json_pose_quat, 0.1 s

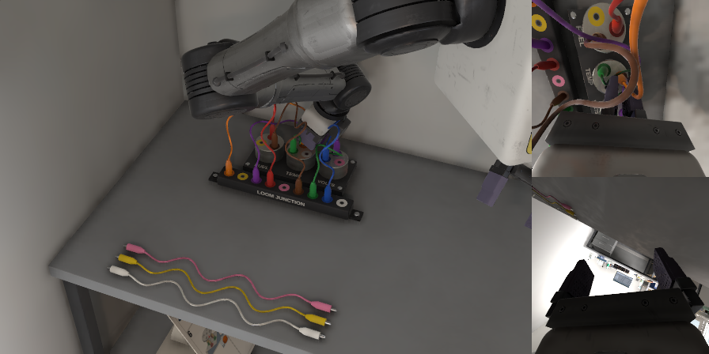R 128 -67 983, -36 61 -71, -31 -79 -53, 94. L 487 150 913, 32 23 -92, 59 -81 1, 11. Base. Camera -582 568 1827, 71 -22 -66, -29 -96 0
{"right": {"position": [0.128, -0.067, 0.983], "rotation": [0.309, -0.919, 0.094, 0.225], "gripper": 0.094}, "left": {"position": [0.487, 0.150, 0.913], "rotation": [0.059, -0.931, -0.306, -0.193], "gripper": 0.011}, "base": [0.000, 0.000, 0.000]}

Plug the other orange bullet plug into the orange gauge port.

{"right": {"position": [0.126, -0.067, 0.983], "rotation": [0.309, -0.919, 0.094, 0.226]}, "left": {"position": [0.478, 0.150, 0.900], "rotation": [0.059, -0.933, -0.305, -0.181], "gripper": 0.000}}
